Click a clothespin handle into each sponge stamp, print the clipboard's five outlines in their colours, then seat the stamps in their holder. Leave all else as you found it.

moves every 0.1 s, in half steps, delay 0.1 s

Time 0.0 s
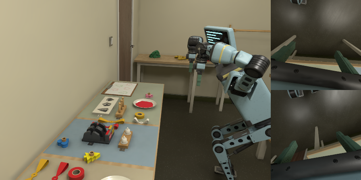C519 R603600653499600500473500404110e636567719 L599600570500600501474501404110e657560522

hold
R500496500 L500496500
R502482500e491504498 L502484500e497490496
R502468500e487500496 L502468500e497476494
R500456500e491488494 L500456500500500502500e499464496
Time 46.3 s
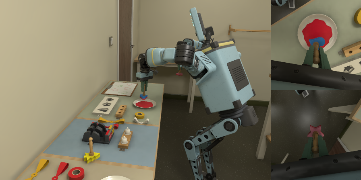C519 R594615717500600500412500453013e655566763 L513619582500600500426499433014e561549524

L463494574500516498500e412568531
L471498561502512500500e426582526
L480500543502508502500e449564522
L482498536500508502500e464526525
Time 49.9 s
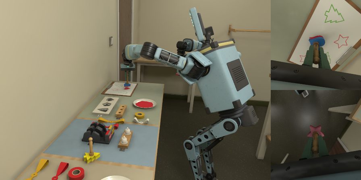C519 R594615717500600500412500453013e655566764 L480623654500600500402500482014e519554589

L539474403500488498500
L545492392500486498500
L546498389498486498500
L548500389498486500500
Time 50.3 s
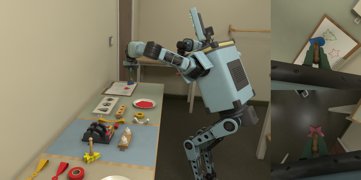C519 R594615717500600500412500453013e655566764 L489616634500600501403500475014e524552566

L548500389500486500500
L548502387500486498500
L548502387498486498500
L548502389498486498500
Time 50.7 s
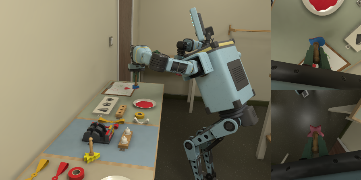C519 R594615717500600500412500453013e655566764 L500615611499600501406500465014e532566541

L545502396498486498500e546642453
L534502420498490498500e542582466
L522502447498492498500e535520471
L517502462498494498500e532502474
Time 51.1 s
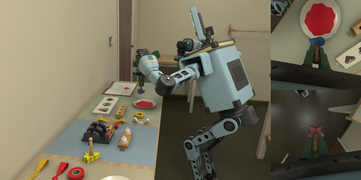C519 R594615717500600500412500453013e655566764 L509616590499600501410500457014e542594529

L516498464498496498500e530496476
L515500462498496498500e530496476
L517502460500496500500e538502473
L515498462500496500500e536500475
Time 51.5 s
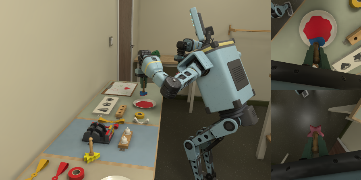C519 R594616717500600500412500453013e655566764 L513616582500600500412500453014e549594523

L510498478e523498483
hold
L500500500
L500500500500498500500
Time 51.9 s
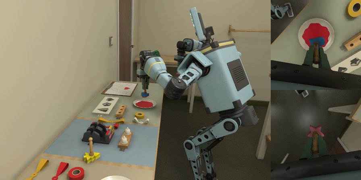C519 R594615717500600500412500453013e655566763 L515616577500600500412500452014e554594520

hold
hold
L498518500
L498536498e515496491
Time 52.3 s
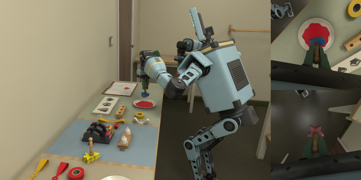C519 R594615717500600500412500453013e655566764 L515616577500600500413500451014e554594520

L500544498e522496486
L500546498
L500544498
L500540498
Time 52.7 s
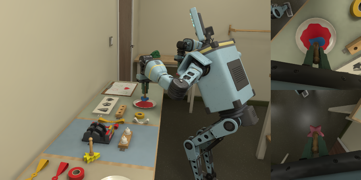C519 R594615717500600500412500453013e655566763 L515624576500600500413500451014e558594518

L500530500
L500520500
L500510500
hold
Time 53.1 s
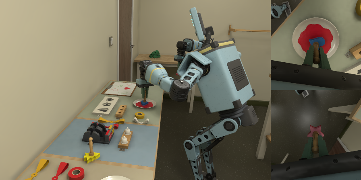C519 R594615717500600500412500453013e655566763 L515631576500600500413500451014e560595517

hold
R488500521500514500500 L500504500
R476500543500530500500 L500502500500500498516
R463500564500546500500
